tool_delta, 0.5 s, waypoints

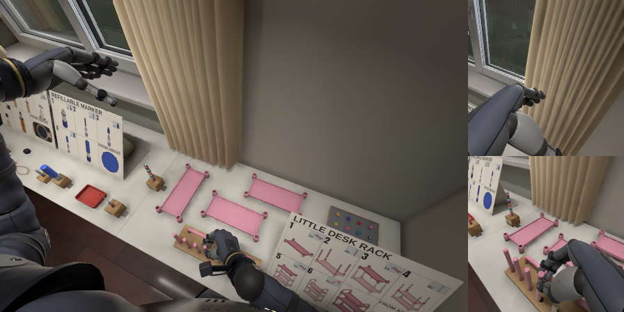R -84 700 161, -56 83 1, 1 0 100, 4, tips 15 37 125, 24 58 126, 6 55 126, -10 40 58, -21 40 53. L -261 265 394, 72 64 27, 26 11 -96, 96, tips 15 12 123, 21 -106 124, 4 -106 125, -13 -107 122, -28 -104 102. Base. Camera 846, 0 80 60, 100 0 0

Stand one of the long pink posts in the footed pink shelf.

R499560443482497526496t502511496i498493497m499495497r499503497l500501498 L500500500 B500500500
